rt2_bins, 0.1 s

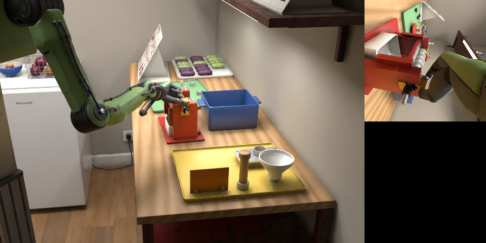R 547 -359 181, 63 -62 -47, 74 66 12, 11, tips 15 29 124, 15 66 125, 6 45 62, -10 43 55. Base. Camera -755 -1143 763, 78 47 -40, 52 -86 -1

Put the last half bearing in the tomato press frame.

0 128 129 127 124 129 128 255 128 128 128 128 128 128 128 128 128 128 128 128 128 128 128
